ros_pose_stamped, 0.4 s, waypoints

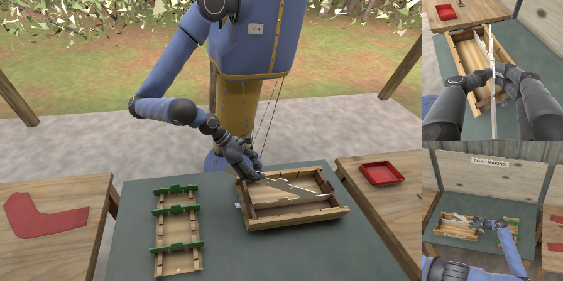R 683 -147 995, 41 66 -63, 86 -50 4, 0, tips 0 -10 176, 15 11 178, -15 11 177. Base. Camera 1087 -394 1605, -69 11 -71, 14 99 2
pose: {position: {x: 0.6833, y: -0.1465, z: 0.9948}, orientation: {x: -0.777, y: -0.459, z: -0.382, w: 0.197}}
gripper: {position: 0.0000}
thumb: {thumb_x: 0.0000, thumb_y: -0.0100, thumb_z: 0.1756}
index: {index_x: 0.0152, index_y: 0.0105, index_z: 0.1777}
middle: {middle_x: -0.0152, middle_y: 0.0110, middle_z: 0.1771}
base: {forward: 0.0000, left: 0.0000, turn_left: 0.000}

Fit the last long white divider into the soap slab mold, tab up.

pose: {position: {x: 0.6874, y: -0.0616, z: 0.9848}, orientation: {x: -0.662, y: -0.614, z: -0.331, w: 0.273}}
thumb: {thumb_x: 0.0000, thumb_y: 0.0071, thumb_z: 0.1671}
index: {index_x: 0.0152, index_y: -0.0029, index_z: 0.1718}
middle: {middle_x: -0.0152, middle_y: -0.0010, middle_z: 0.1719}
base: {forward: 0.0000, left: 0.0001, turn_left: 0.000}
